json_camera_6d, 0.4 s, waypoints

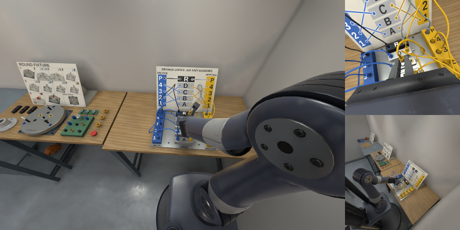R 87 23 666, 11 -9 99, 99 11 -10, 13. Base. Camera 662, 0 -63 -78
{"arm": {"position": [0.087, 0.023, 0.666], "rotation": [0.100, -0.989, -0.105, 0.989, 0.110, -0.098], "gripper": 0.013}, "base": [0.000, 0.000, 0.000]}

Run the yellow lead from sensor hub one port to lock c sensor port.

{"arm": {"position": [0.085, 0.053, 0.703], "rotation": [0.100, -0.989, -0.111, 0.989, 0.110, -0.097], "gripper": 0.000}, "base": [0.000, 0.000, 0.000]}
